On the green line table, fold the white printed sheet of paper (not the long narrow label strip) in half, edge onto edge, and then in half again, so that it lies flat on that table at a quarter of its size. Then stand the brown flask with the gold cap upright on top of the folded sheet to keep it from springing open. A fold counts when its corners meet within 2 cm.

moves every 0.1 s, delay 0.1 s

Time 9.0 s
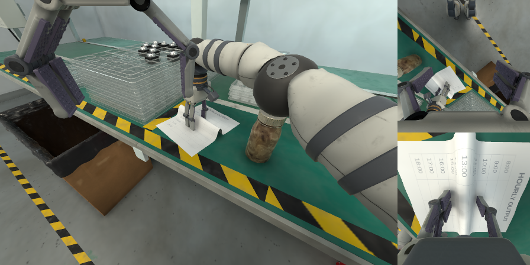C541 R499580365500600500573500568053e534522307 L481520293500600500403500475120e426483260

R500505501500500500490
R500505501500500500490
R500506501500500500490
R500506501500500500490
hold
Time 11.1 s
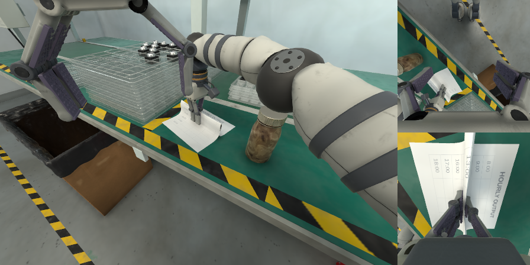C541 R499576365500600501573500568001e534520307 L481521294507600497405506470119e425484260

R501480494499501500500 L500509509493486484495
R501479494 L500509509493486484500
R501479495e503491498 L500509509493486484497
R501479495e504492499 L500509509493486484500
R501480495 L500508509493487484497
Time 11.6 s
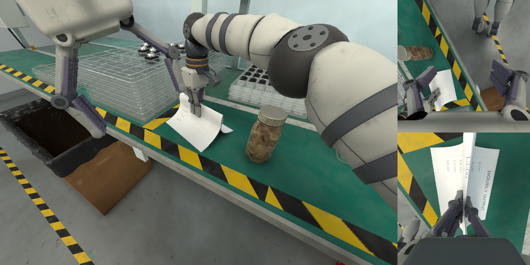C541 R500565362500600500574500568001e537513306 L482526299536593490420526445110e413494261

R501480494 L500508509494487484500
R500480493500501500500 L500508509494487484497e477524497
R500480492 L500509509493486484500
R501481490499502500500 L500508509493486484497
R502482488499503500500 L500508509493486484500
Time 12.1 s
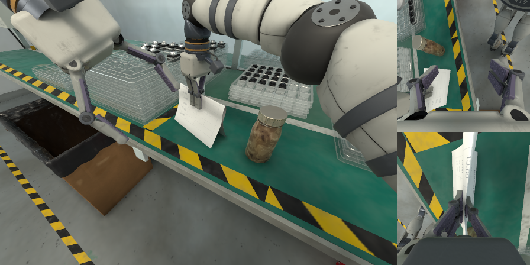C541 R500557359500600501574500567001e539508305 L482529303559581492440536428102e405502260

R502484484499504500500 L499508510493486484497
R502486481500504500500 L499509509493487484500
R502488478499505500500 L500508510493486484500
R503489476499506500500 L500508509493486484500
R503491476499506500500 L499507509494486484495
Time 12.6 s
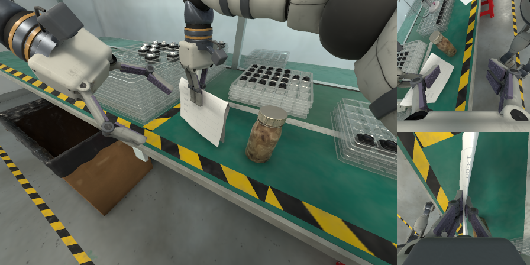C541 R501549351500600501579500562001e547499303 L482533307579562499469539413098e396511256

R503491476499506500500 L499508510494487484500
R502491476499506500500 L499508510493486484497
R502491476499506500500 L499508510493486484500
R502492476499506500500e514490494 L499508509493486484497
R502491476499506500500e514492494 L499508509494487484500
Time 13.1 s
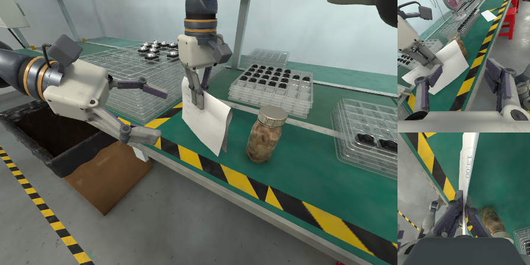C541 R502545340500600501584499554001e555491299 L481537312591540513499533406088e390521251

R502493480499504500500e510493495 L499508510494487484497
R501496489499502500500 L499509510493486484500
R500499496499501500500 L499508510493486484500
R500500500 L499509511493486484500
L500509511494486484495
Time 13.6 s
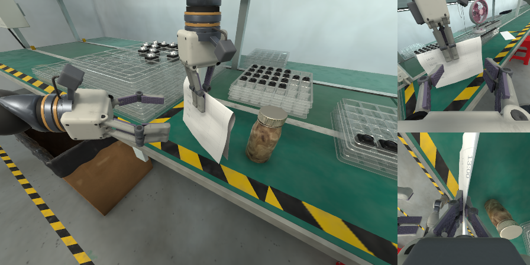C541 R503543333500600500587500549001e559489297 L481541317593518531527519406085e386531246

L502509512493486484500
L510510515494488485500
L523513520495491488500
L526512519497494492500
L517507511
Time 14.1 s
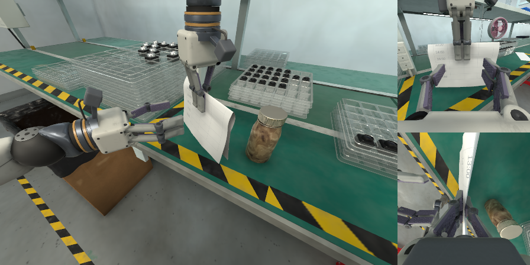C541 R503543333500600500587500549001e559489297 L486546324588501547547501412080e387543247

L505502503500498499500
hold
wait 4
L501500500
hold
hold
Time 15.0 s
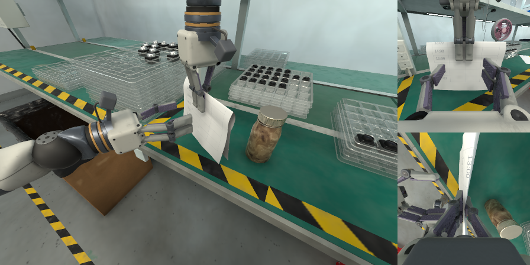C541 R503543333500600500587500549001e559489297 L489547326587500549549500413079e390547251

L512500507500500500494
L524500514500500500493
L528500516
L521500512
L515500508
